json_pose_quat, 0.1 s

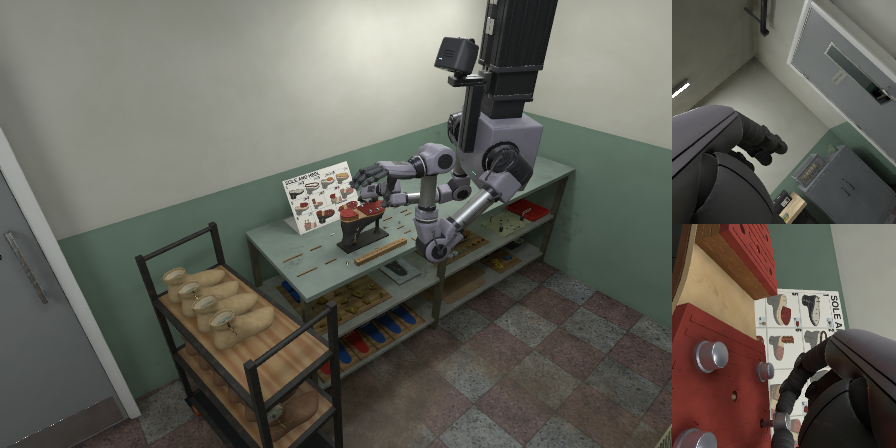R 400 -450 197, -3 -63 -78, 97 -22 14, 3, tips 16 32 108, 22 56 110, 5 44 65, -12 42 57, -28 39 52. L 513 339 673, 63 20 -75, -77 -1 -64, 96, tips 15 12 123, 26 -105 124, 5 -106 125, -16 -106 122, -40 -102 103. Base. Camera 679 1362 1232, -5 -84 -54, -100 9 -3
{"right": {"position": [0.400, -0.450, 0.197], "rotation": [0.254, 0.750, 0.572, -0.215], "gripper": 0.003, "thumb": [0.016, 0.032, 0.108], "index": [0.022, 0.056, 0.110], "middle": [0.005, 0.044, 0.065], "ring": [-0.012, 0.042, 0.057], "little": [-0.028, 0.039, 0.052]}, "left": {"position": [0.513, 0.339, 0.673], "rotation": [0.307, -0.690, 0.633, -0.173], "gripper": 0.096, "thumb": [0.015, 0.012, 0.123], "index": [0.026, -0.105, 0.124], "middle": [0.005, -0.106, 0.125], "ring": [-0.016, -0.106, 0.122], "little": [-0.040, -0.102, 0.103]}, "base": [0.000, 0.000, 0.000]}

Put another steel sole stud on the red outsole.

{"right": {"position": [0.399, -0.449, 0.194], "gripper": 0.000, "thumb": [0.017, 0.036, 0.106], "index": [0.022, 0.052, 0.108], "ring": [-0.011, 0.041, 0.058], "little": [-0.027, 0.039, 0.052]}}
